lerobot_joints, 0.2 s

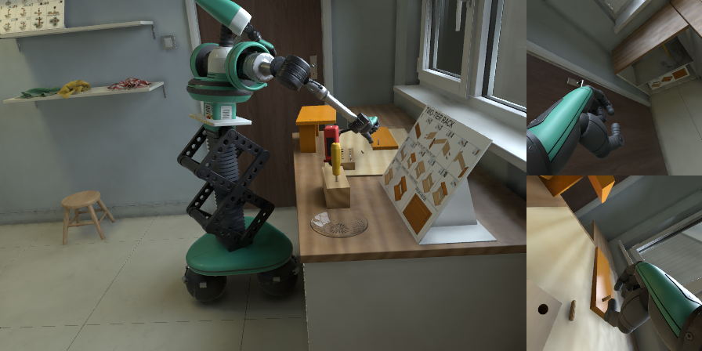R joints 76 96 -108 90 24 37 25, 458 -477 806, 60 7 -80, 55 69 47, 7, tips 18 31 107, 18 63 107, 7 43 74, -10 40 66, -21 39 60. L joints 52 66 -8 119 69 -100 12, 467 342 1093, 3 18 -98, -97 25 2, 7, tips 17 -31 106, 18 -63 108, 7 -43 74, -10 -40 66, -21 -39 59. Torso joints 224. Base. Camera -723 -1641 1291, 45 82 -36, 86 -51 -9
{"right_j1.pos": 75.9, "right_j2.pos": 95.6, "right_j3.pos": -108.3, "right_j4.pos": 90.3, "right_j5.pos": 24.5, "right_j6.pos": 36.8, "right_j7.pos": 25.0, "right_grip.pos": 8, "right_thumb_x.pos": 18.0, "right_thumb_y.pos": 31.0, "right_thumb_z.pos": 106.7, "right_index_x.pos": 17.7, "right_index_y.pos": 63.4, "right_index_z.pos": 107.5, "right_middle_x.pos": 6.7, "right_middle_y.pos": 43.2, "right_middle_z.pos": 73.6, "right_ring_x.pos": -9.7, "right_ring_y.pos": 40.3, "right_ring_z.pos": 65.7, "right_little_x.pos": -21.1, "right_little_y.pos": 39.2, "right_little_z.pos": 59.6, "left_j1.pos": 52.3, "left_j2.pos": 65.8, "left_j3.pos": -8.0, "left_j4.pos": 118.8, "left_j5.pos": 68.8, "left_j6.pos": -100.3, "left_j7.pos": 11.9, "left_grip.pos": 7, "left_thumb_x.pos": 17.4, "left_thumb_y.pos": -31.2, "left_thumb_z.pos": 106.0, "left_index_x.pos": 17.7, "left_index_y.pos": -63.0, "left_index_z.pos": 107.9, "left_middle_x.pos": 6.7, "left_middle_y.pos": -43.3, "left_middle_z.pos": 74.3, "left_ring_x.pos": -9.9, "left_ring_y.pos": -40.4, "left_ring_z.pos": 66.2, "left_little_x.pos": -21.1, "left_little_y.pos": -39.1, "left_little_z.pos": 59.4, "t1.pos": 223.7, "forward.pos": 0.0, "left.pos": 0.0, "turn_left.pos": 0.0}

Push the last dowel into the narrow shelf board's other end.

{"right_j1.pos": 76.3, "right_j2.pos": 99.0, "right_j3.pos": -108.0, "right_j4.pos": 95.7, "right_j5.pos": 28.8, "right_j6.pos": 29.4, "right_j7.pos": 34.5, "right_grip.pos": 8, "right_thumb_x.pos": 17.9, "right_thumb_y.pos": 31.1, "right_thumb_z.pos": 106.7, "right_index_x.pos": 17.3, "right_index_y.pos": 63.4, "right_index_z.pos": 107.5, "right_middle_x.pos": 6.7, "right_middle_y.pos": 43.2, "right_middle_z.pos": 73.7, "right_ring_x.pos": -9.7, "right_ring_y.pos": 40.4, "right_ring_z.pos": 65.7, "right_little_x.pos": -20.7, "right_little_y.pos": 38.4, "right_little_z.pos": 58.8, "left_j1.pos": 53.7, "left_j2.pos": 65.6, "left_j3.pos": -8.2, "left_j4.pos": 118.6, "left_j5.pos": 69.1, "left_j6.pos": -101.1, "left_j7.pos": 11.9, "left_grip.pos": 7, "left_thumb_x.pos": 17.4, "left_thumb_y.pos": -31.1, "left_thumb_z.pos": 106.0, "left_index_x.pos": 17.4, "left_index_y.pos": -63.4, "left_index_z.pos": 107.9, "left_middle_x.pos": 6.7, "left_middle_y.pos": -43.4, "left_middle_z.pos": 74.4, "left_ring_x.pos": -10.0, "left_ring_y.pos": -40.5, "left_ring_z.pos": 66.4, "left_little_x.pos": -20.9, "left_little_y.pos": -39.1, "left_little_z.pos": 59.3, "t1.pos": 219.4, "forward.pos": 0.1, "left.pos": 0.1, "turn_left.pos": 0.0}
